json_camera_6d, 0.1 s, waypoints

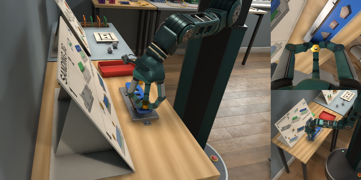R 32 40 675, -8 85 51, 92 -14 38, 21, tips 0 -19 150, 16 9 150, -17 10 150. Base. Camera 432, 9 -86 -51
{"arm": {"position": [0.032, 0.040, 0.675], "rotation": [-0.391, -0.501, 0.772, 0.916, -0.135, 0.377], "gripper": 0.021, "thumb": [0.000, -0.019, 0.150], "index": [0.016, 0.009, 0.150], "middle": [-0.017, 0.010, 0.150]}, "base": [0.000, 0.000, 0.000]}

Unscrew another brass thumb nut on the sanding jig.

{"arm": {"position": [0.032, 0.041, 0.674], "rotation": [-0.486, -0.481, 0.730, 0.869, -0.183, 0.459], "gripper": 0.008, "thumb": [0.000, -0.020, 0.150], "index": [0.016, 0.009, 0.151], "middle": [-0.017, 0.010, 0.151]}, "base": [0.000, 0.000, 0.000]}
